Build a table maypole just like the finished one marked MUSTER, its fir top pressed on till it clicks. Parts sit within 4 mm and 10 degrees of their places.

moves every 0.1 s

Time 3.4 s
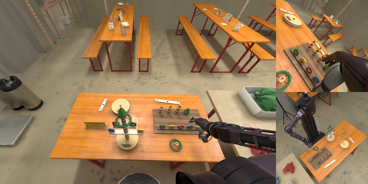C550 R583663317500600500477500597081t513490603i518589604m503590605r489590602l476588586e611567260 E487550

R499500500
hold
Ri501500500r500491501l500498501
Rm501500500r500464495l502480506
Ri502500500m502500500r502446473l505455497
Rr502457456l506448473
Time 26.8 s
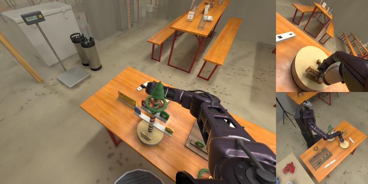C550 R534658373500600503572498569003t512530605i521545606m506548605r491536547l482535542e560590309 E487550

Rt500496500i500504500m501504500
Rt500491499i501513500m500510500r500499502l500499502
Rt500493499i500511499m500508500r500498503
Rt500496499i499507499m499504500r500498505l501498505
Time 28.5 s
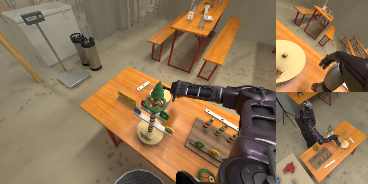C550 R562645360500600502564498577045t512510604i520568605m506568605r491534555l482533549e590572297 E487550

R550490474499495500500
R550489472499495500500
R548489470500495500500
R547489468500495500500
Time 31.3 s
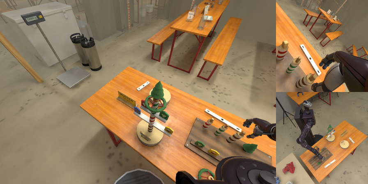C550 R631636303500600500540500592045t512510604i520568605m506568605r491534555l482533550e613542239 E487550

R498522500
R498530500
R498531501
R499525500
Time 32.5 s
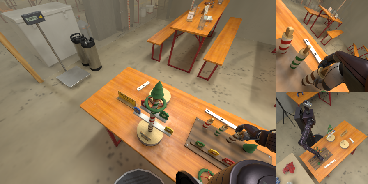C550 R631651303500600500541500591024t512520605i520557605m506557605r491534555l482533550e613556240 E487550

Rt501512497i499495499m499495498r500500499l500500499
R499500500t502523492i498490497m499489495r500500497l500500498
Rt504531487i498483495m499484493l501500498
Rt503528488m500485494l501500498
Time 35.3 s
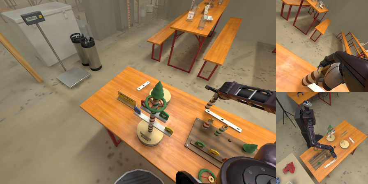C550 R611639354499600501571500571020t512524604i520556605m506556605r492536547l482535543e606561277 E487550

R449492531
R447494526500499499500
R445494523500497499500
R444494521500495500500
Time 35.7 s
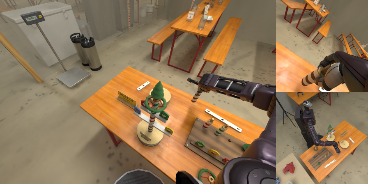C550 R591637365500600501569499572020t512524604i520556605m506556605r492536547l482535543e599563289 E487550

R444493520501493500500
R445493520501491500500e478503525
R444493520501489500500e476500526
R444493520500488500500e475501524
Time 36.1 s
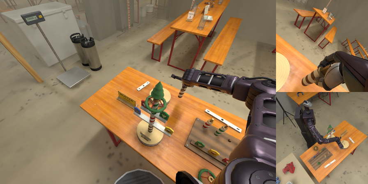C550 R570635373500600502560499580020t512524604i520556605m506556605r492536547l482535543e591565298 E487550

R444493519500487500500e474503523
R445494519501486501500e473503522
R446495519501485501500
R449498518501485500500
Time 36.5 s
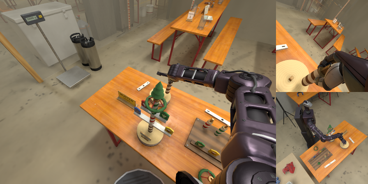C550 R549633381498600502544499590020t512524604i520556605m506556605r492536547l482535543e580566307 E487550

R461507513501489500500
R478516507501493500500
R492514502
R498506499
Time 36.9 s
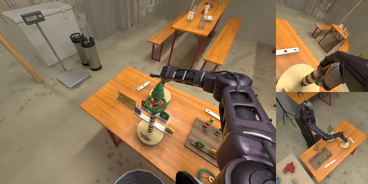C550 R541638384498600503536498593020t512524604i520556605m506556605r492536547l482535543e573569311 E487550

R500500498500500500500
hold
hold
R499500499
R499501498500501500500
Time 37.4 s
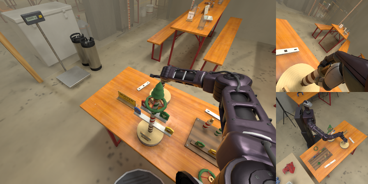C550 R541638384498600502536498593020t512524604i520556605m506556605r492536547l482535543e573569311 E487550

R499503498500502499500
R500503498500502499500
R500503498
R499504498500501500500
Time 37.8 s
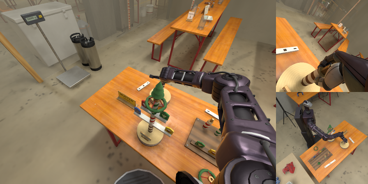C550 R541639383499600502537498593020t512524604i520556605m506556605r492536547l482535543e572570311 E487550

R499504498
R499505499
R500504499
R499505499
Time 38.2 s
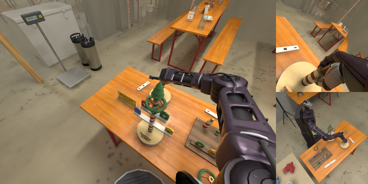C550 R541642383499600502538498592020t512524604i520556605m506556605r492536547l482535543e572571311 E487550

R499504499t504523491
R499504499
R500504499
R500505498
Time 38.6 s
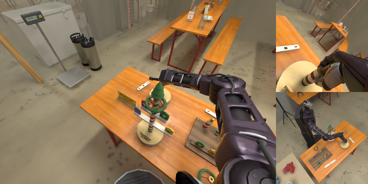C550 R541643383499600502538498592020t513524604i520556605m506556605r492536547l482535543e571572311 E487550

hold
R499501499
hold
hold
Rt502524490i498486495
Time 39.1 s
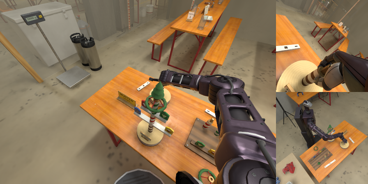C550 R541644383499600502538498592020t514523604i520556605m506556605r492536547l482535543e571573311 E487550

Rt501519494i498490497m499491497
Rt500506498i499496499m500497499
Rt500499500i500501500m500501500
Rt500497500i500503500m501503500
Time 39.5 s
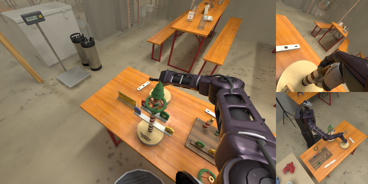C550 R541644383499600502538498592023t513521604i520557605m506557605r492536547l482535543e571573311 E487550

Rt500496500i500505500m500505500
Rt500489500i500512500m500512500r500498502l500500502
Ri500509500m500509500r500498505l500499502
Rt500494500i500505500r500499504l501498505
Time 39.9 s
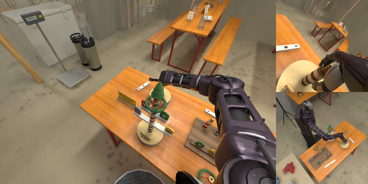C550 R541645383499600502538498592043t513512604i520568605m506567605r492534550l481534544e571573311 E487550

Rm500501500r500500503l500499503
Rr500500502l500500502
Rl500500501
Rr500500502l501500501
R500497499l501500501
R500489499r500500502l500500501
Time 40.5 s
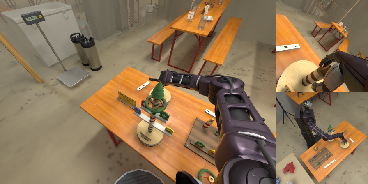C550 R541644383499600502538498592044t513511604i520567605m506568605r492534554l482533548e571573311 E487550

R501478498l500500501
R505466496l500500501e515480497
R513461492500502500500l500500501
R529476485500504500500
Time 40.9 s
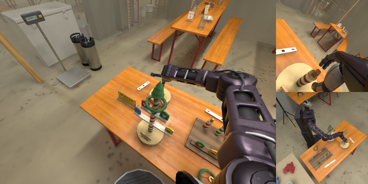C550 R543633382499600503539498592044t513511604i520567605m506568605r492534555l482533549e576566310 E487550

R543496478499505500500
R552510474499505500500
R553514473499505500500
R552514473500506500500
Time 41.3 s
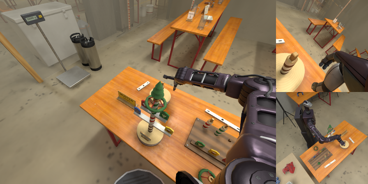C550 R561634373499600502545499589044t513511604i520567605m506568605r492534555l482533549e589565300 E487550

R552515473500506500500e527496472
R552515474500506499500
R553515474499505499500
R552515474499505500500
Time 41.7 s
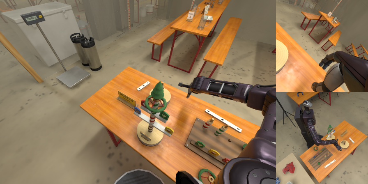C550 R582641363500600502552499586044t513511604i520567605m506568605r492534555l482533549e599564290 E487550

R553514474499506500500
R553514474500506500500
R553515474500506500500
R552515474500506500500
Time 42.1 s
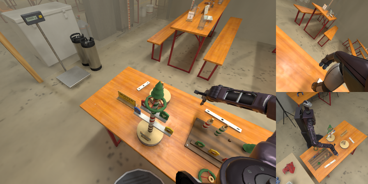C550 R603646353499600501558499582044t513511604i520567605m506568605r492534555l482533549e604563280 E487550

R553515474499506499500
R553514474499506499500
R552515474500506500500
R552517474500506500500
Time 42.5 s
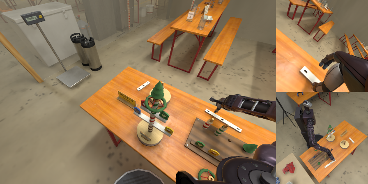C550 R624653343500600500564500577044t513511604i520567605m506568605r492534555l482533549e607563275 E487550

R547520476500505500500
R532523484500504499500
R516524492
R505517497
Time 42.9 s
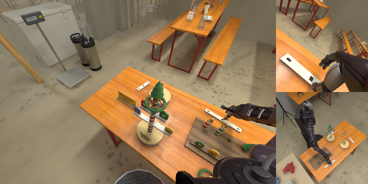C550 R637661337500600500568500573044t513511604i520567605m506568605r492534555l482533549e605568276 E487550

hold
hold
hold
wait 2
R498499499
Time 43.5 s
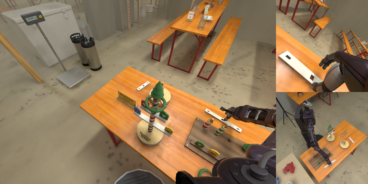C550 R638663336500600500568500573044t513511604i520567605m506568605r492534555l482533550e605570277 E487550

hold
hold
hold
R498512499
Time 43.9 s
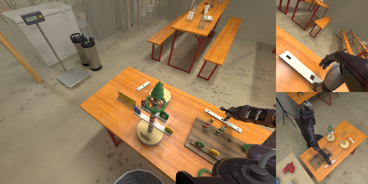C550 R638663336500600500568500573044t513511604i520567605m506568605r492534555l482533549e605569277 E487550

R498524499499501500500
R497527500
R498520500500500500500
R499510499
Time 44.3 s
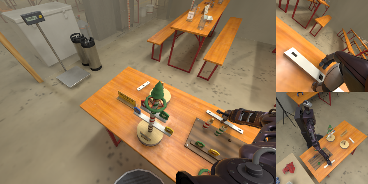C550 R637672336500600499569501573044t513511604i520567605m506568605r492534555l482533550e601577280 E487550

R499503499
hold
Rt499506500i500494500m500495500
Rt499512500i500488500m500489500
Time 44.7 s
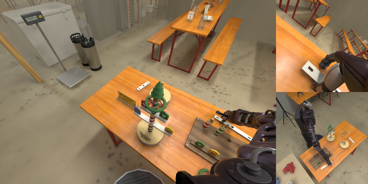C550 R638673336500600500569500573042t513512604i520566605m506567605r492534555l482533549e600578281 E487550

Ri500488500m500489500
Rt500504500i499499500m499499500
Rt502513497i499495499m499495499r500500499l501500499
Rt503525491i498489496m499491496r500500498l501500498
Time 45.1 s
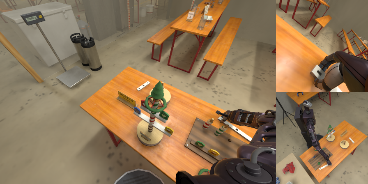C550 R637673336500600500569500573024t512522604i520559605m505559605r492534555l482533549e600578281 E487550

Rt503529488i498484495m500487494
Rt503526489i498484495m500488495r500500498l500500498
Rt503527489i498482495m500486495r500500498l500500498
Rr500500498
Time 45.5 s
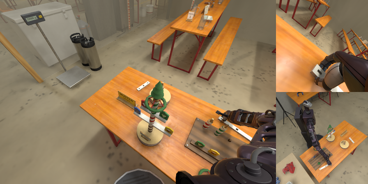C550 R637673336500600500569500573020t513524604i520558605m506557604r492534552l482533547e600578281 E487550

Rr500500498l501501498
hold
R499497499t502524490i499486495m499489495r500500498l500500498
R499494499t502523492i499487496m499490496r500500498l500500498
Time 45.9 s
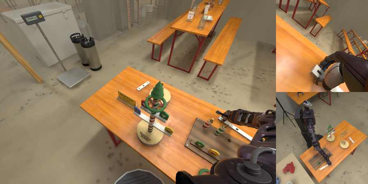C550 R638673336500600500569500573020t512524604i520557605m506556604r492534550l482534544e600578281 E487550

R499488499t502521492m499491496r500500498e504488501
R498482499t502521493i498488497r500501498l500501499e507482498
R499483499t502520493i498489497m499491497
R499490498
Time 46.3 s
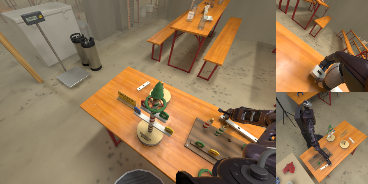C550 R637667336500600500569500573021t512524604i520557605m505557605r492535548l482535543e603573280 E487550

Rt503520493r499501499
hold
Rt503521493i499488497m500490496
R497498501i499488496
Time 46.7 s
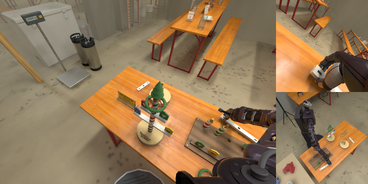C550 R637667336500600500569500573021t512524604i520557605m505557605r491536547l482535543e603572279 E487550

R486491510
R474484520500499499500
R463478528500497499500
R457475532499496499500
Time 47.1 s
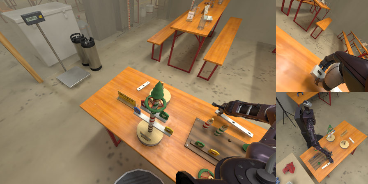C550 R627661344501600500567500574021t512523604i521557605m506556605r491536547l482535543e603569280 E487550

R455473535499496499500
R454473535499497499500
R453473534499497499500t504522492i498489497r500501500
R453473532499497499500
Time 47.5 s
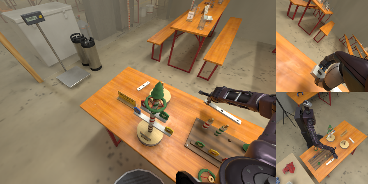C550 R610651358502600498564500577021t512523604i520557605m506556605r491536547l482535543e601566285 E487550

R452473530500497499500
R450473529500496499500t504522492i498488497
R448473526500496499500e484494523
R449473523499497499500m499489495
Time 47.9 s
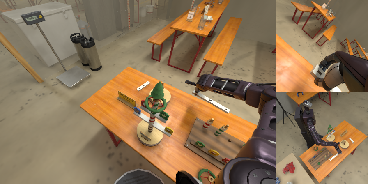C550 R591640369504600498560499580021t512523604i520557605m506556605r491536547l482535543e596565292 E487550

R447472521499497499500t504522492
R445473519499497499500
R445473516500496498500
R444473515500496498500m499491496
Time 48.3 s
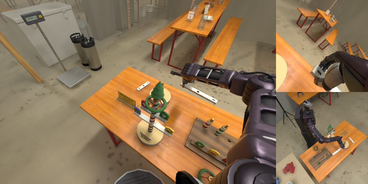C550 R570630376505600498556499583021t513523604i520557605m505556605r491536547l482535543e588562301 E487550

R444475513499497499500e472492524
R442477513499497499500e469491523
R442485512499497499500e465495523
R445495511500497499500e463502521
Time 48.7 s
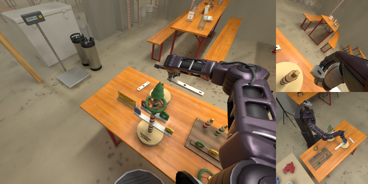C550 R548623382507600497553499585021t513523604i520557605m505556604r491536547l482535543e577560311 E487550

R461510507500498499500e470509515
R480520503500498499500e481511508
R494519500
Rt502522492i499487496m500490496
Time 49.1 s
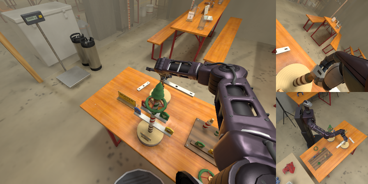C550 R541629383508600497551499586021t513523604i520557605m505556604r491536547l482535543e568564315 E487550

hold
hold
hold
R499499499
R499500499499500501500
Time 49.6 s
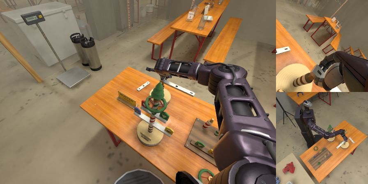C550 R541629383508600497551499586021t513523604i521557605m505556605r491536547l482535543e568564315 E487550

R500502499
R501504499498501501500
R500505499
R499505499
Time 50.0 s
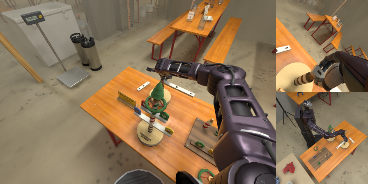C550 R541631383506600495552501585021t513523604i521557605m505556605r491536547l482535543e567565315 E487550

R499505499
R499505499
R499507498
R500499499
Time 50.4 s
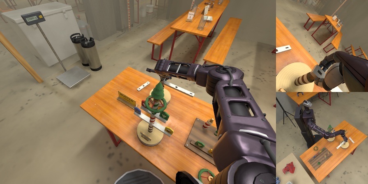C550 R541632384506600495552501585020t512523604i521557605m505556604r491536547l482535543e567566315 E487550

hold
hold
hold
hold
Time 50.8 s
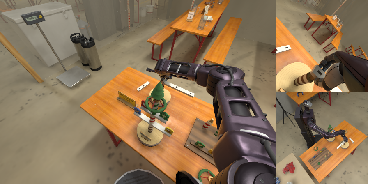C550 R541632384506600495552501585021t512523604i521557605m505556605r491536547l482535543e567565315 E487550

hold
R499499499
R499498498
R498497498499500500500
R498497497497500499500
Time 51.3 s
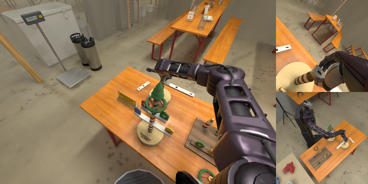C550 R541631383506600494552502585021t512523604i521557605m505556605r491536547l482535543e567565315 E487550

R497498497496500499500
R498501498
R499504499
R500505499
